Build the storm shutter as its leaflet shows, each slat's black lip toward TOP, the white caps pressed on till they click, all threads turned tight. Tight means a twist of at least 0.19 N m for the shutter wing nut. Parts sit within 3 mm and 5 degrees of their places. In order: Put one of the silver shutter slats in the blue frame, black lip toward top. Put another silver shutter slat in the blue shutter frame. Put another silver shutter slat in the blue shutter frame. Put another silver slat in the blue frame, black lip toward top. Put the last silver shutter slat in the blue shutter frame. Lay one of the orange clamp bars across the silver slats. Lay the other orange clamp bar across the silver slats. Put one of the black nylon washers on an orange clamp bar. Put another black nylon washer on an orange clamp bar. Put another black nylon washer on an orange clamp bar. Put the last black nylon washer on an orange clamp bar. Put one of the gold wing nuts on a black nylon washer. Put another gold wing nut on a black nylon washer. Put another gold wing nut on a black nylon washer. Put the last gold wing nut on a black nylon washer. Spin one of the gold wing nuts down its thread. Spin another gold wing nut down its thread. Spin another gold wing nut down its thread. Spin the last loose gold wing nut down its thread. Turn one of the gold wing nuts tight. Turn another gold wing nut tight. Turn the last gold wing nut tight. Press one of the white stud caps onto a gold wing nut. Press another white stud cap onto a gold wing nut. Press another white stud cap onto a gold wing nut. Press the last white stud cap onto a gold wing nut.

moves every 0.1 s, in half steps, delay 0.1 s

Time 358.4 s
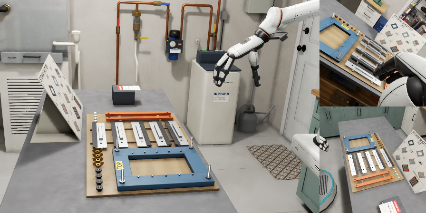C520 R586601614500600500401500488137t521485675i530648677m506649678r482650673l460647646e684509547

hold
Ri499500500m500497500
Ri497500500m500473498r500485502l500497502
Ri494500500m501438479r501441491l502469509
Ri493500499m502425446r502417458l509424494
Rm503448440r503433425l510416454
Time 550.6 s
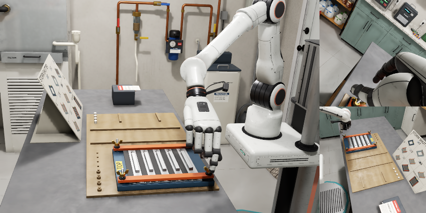C520 R545637512502600493518493402018t578577663i523648675m506585660r485561630l469555602e604526606

Rt491558450i511535473m501598476r493621496l474610509
Rt486532471i506514486m502537477r498563474l482574482
Rt492510491i502502499m501507494l497520489
Rt500489509i492469526m499469519r500491506l498502499
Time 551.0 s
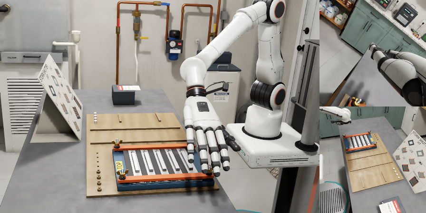C520 R545637512502600493518493402039t584646604i537701641m506711652r476697647l442666629e604526606

Rt493468520i487422542m499402522r503434524l503476514
Rt478450518i489388530m502365473r508377494l516418510
Rt459440503i496411509m504398434r509384439l524398473
R500498502t460450492m504459440r506438431l519427439
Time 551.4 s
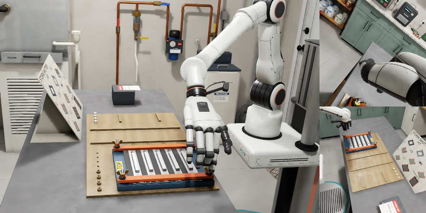C520 R545637512501600493518493402000t566605625i522601683m506580650r482589657l453601647e604526606

Rt475470493l513477449
Rt487488493i500495499m500499492r501498490
Rt494497496i500495498r500501493l501500495
R501498504498500500500t497498497
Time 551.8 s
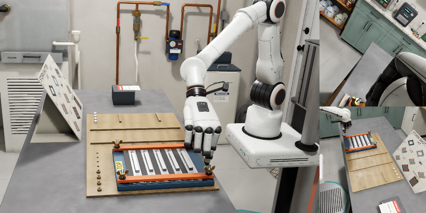C520 R545637512501600493518493402000t531564616i524571678m509562606r486556597l468555586e604526606

R499498506492500499500i500497499
R497500510484500498500i501495499
R496502514480500495500i501496499
R498502512482500496500i500500501
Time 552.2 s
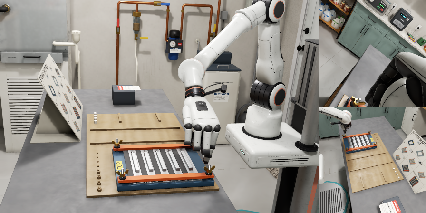C520 R544637513503599483517483403000t530563614i525566676m509562606r486557594l469555585e604526607

R499502508486500498500
R497502506490500499500i499502501
R499500504i500497500
Ri500498499
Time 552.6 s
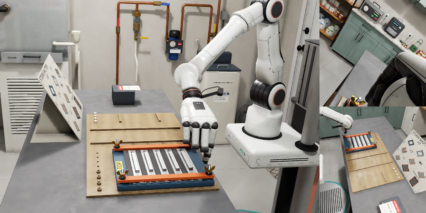C520 R544638513504597476517475405000t530563614i524569677m509562606r486557594l469555585e603526607

Ri500501500
Ri500502501
R505502509i500502501
R511504520
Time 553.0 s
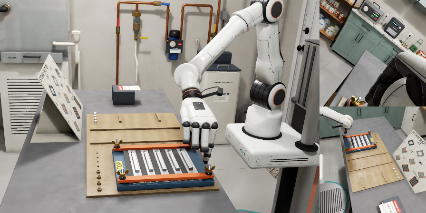C520 R544638513505597476517476405000t530563614i525569677m509562606r486557594l469555585e603526607

R515510526
R515520526
R510526517
R505524509
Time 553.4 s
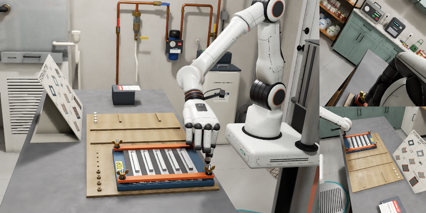C520 R547641518504597476517475405000t530562614i525566676m509562606r486557594l469555585e605525609

R510516499i499502501
R525508493
R532500484
R525496477
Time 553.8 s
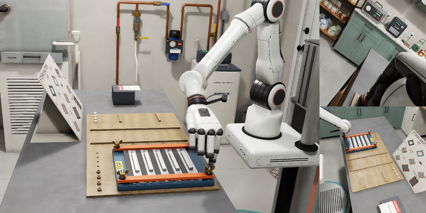C520 R550645517505597476517476404000t530563614i525567677m509562606r486557594l469555585e604526608

R514498470i500499500
R500498468
R488498470i500502501
R475496478
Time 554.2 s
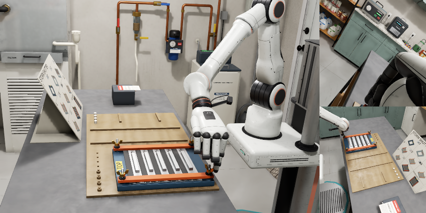C520 R552645510505597477517476404000t530562614i525565676m509562606r486557594l469555585e604526607

R467498489i499504501
R465498501
R470498516i499500500
R476498527i500499500
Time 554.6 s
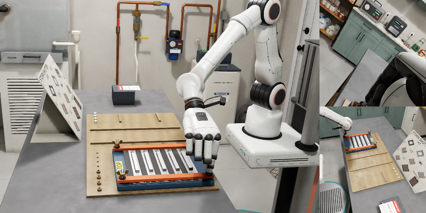C520 R545645508505597476517476404000t530563614i524570677m509562606r486557594l469555585e599527603

R487500533i500499500
R501500536
R513500534i500498499
R524498528
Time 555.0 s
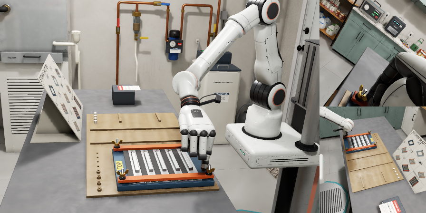C520 R543645515504597476517475405000t530563614i524570677m509562606r486557594l469555585e599527605

R534500515
R538500503
R534500489
R525498477
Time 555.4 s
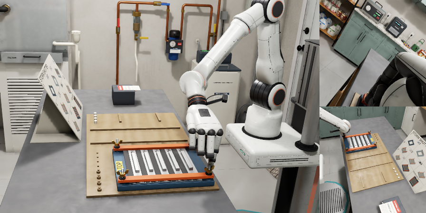C520 R550645517504597476517476405000t530562614i525565676m509562606r486557594l469555585e604526608

R514498470
R500498468
R488498470i499504502
R475498476
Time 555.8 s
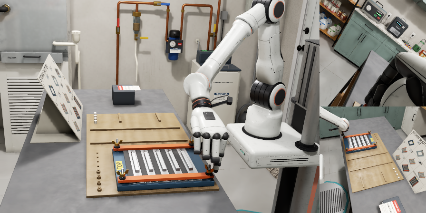C520 R552645510505597477517476404000t530562614i525565676m509562606r486557594l469555585e604526606

R467498489i499505502
R465498503i499504502
R470498516i499505502
R476498527i500501500
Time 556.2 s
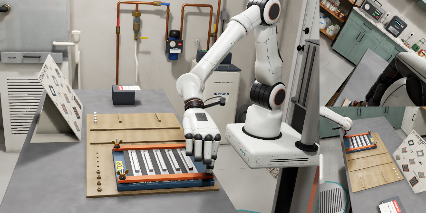C520 R545645508505597476517476404000t530563614i524572678m509562606r486557594l469555585e599528603

R487498524i500497499
R494498513i501494498
Ri501495499
Ri501496499
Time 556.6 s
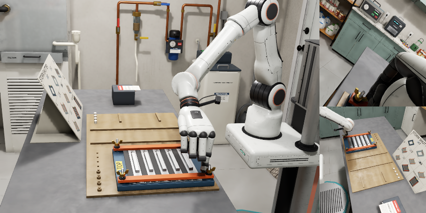C520 R542645512505597476517475405000t530563614i524570677m509562606r486557594l469555585e598528604

Ri500499500
R505498511i500498499
R509498525
R516500532
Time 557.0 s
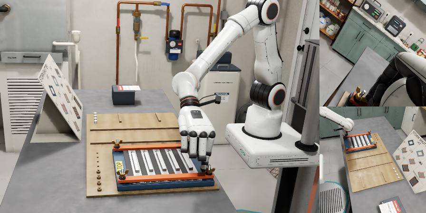C520 R543645514504597476517476405000t530562614i525566676m509562606r486557594l469555585e599527605

R524498530i500502501
R532500517
R536500501
R534500489i499502501
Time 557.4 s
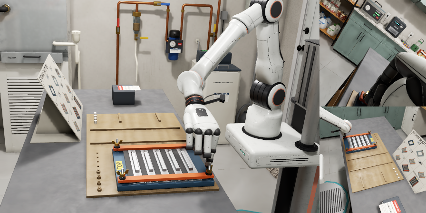C520 R549645517504597476517476405000t530562614i525566676m509562606r486557594l469555585e604526608

R525496477
R516498470i499503501
R501498466i499502501
R486498470
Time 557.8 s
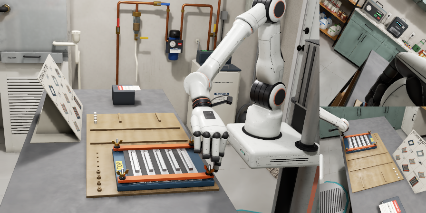C520 R553645512505597477517476404000t530563614i524568677m509562606r486557594l469555585e605526607

R475498478i500501500
R469498490
R465498501i499500500
R470498516i500501500
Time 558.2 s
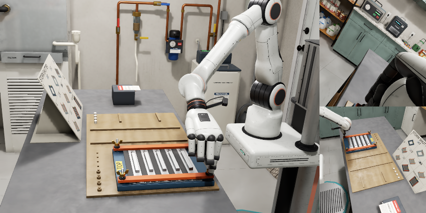C520 R547645508505597477517476404000t530563614i524568677m509562606r486557594l469555585e600527604

R476498527i500499500
R487498533
R501500536i500499500
R513500534
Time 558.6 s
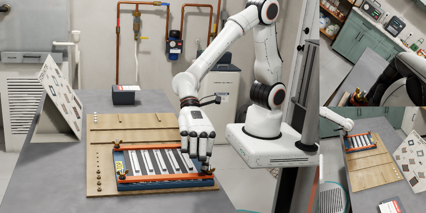C520 R543645514505597476517475405000t530563614i524570678m509562606r486557594l469555585e599527605

R524500528
R534500515i500498499
R540500502i500498499
R534498489
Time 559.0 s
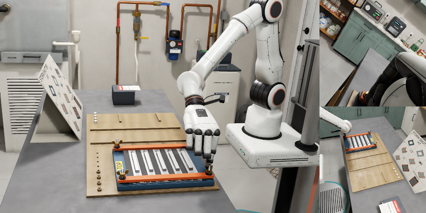C520 R549645517504597476517475405000t530563614i525566676m509562606r486557594l469555585e604526608

R525498477i500502501
R514498470
R500498468i500502501
R488498470
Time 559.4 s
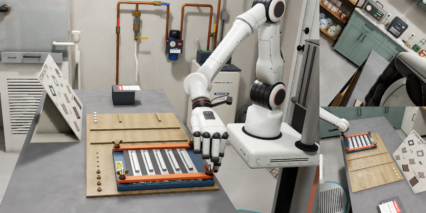C520 R553645512505597477517476404000t530563614i525567677m509562606r486557594l469555585e605526607

R475498476i499501500
R469498490
R465498503
R468498516i499503501
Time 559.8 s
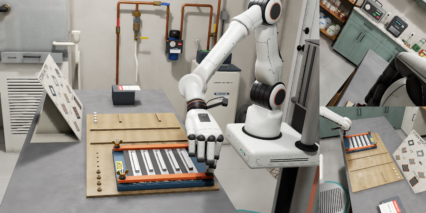C520 R547646508505597477517476404000t530562614i525566676m509562606r486557594l469555585e600527604

R474498527i499504501
R489500533
R501500536
R513500534i499504501
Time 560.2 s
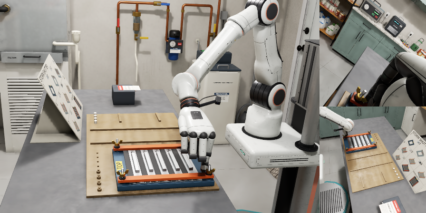C520 R543646513505597476517475405000t530562614i525567677m509562606r486557594l469555585e598528604

R526498528
R534498515
R536500501
R534500489i499505502
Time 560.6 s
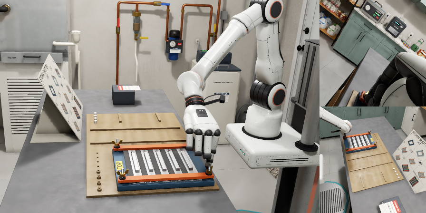C520 R548646518504597476517475405000t530562614i525567676m509562606r486557594l469555585e602526608

R527498478
R517498478
R508498489
Ri498509503
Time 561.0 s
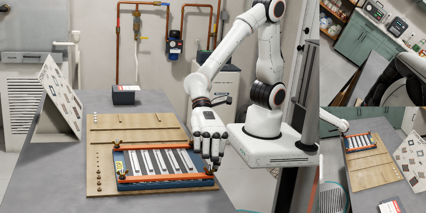C520 R553646514504597477517476404000t530563614i525564675m509562606r486557594l469555585e605526608

Ri498510503
R500498498
Ri498511503
Ri498512504
